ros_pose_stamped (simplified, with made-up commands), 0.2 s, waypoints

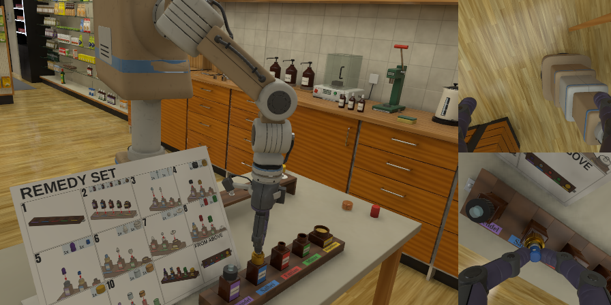R 54 -647 115, 0 0 -100, 68 73 0, 6, tips 0 -11 144, 0 12 146. L 344 322 418, 0 0 -100, 0 -100 0, 126, tips 0 75 146, 0 -74 147. Base. Camera -344 -1199 547, 46 82 -33, 88 -47 6
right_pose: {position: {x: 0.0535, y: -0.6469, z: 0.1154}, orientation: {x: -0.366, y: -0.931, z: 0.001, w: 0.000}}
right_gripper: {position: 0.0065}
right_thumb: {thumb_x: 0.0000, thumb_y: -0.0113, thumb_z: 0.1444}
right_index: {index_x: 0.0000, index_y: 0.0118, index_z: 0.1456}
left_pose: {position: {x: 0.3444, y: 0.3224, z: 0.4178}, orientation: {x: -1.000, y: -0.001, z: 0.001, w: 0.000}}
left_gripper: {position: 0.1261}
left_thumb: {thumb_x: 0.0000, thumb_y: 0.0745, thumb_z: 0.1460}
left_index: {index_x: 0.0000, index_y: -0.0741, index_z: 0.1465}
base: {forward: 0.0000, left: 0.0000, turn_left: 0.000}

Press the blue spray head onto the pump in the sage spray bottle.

right_pose: {position: {x: 0.0536, y: -0.6462, z: 0.1074}, orientation: {x: -0.370, y: -0.929, z: 0.000, w: -0.001}}
right_gripper: {position: 0.0000}
right_thumb: {thumb_x: 0.0000, thumb_y: 0.0115, thumb_z: 0.1318}
right_index: {index_x: 0.0000, index_y: -0.0232, index_z: 0.1247}
base: {forward: 0.0003, left: 0.0001, turn_left: 0.000}
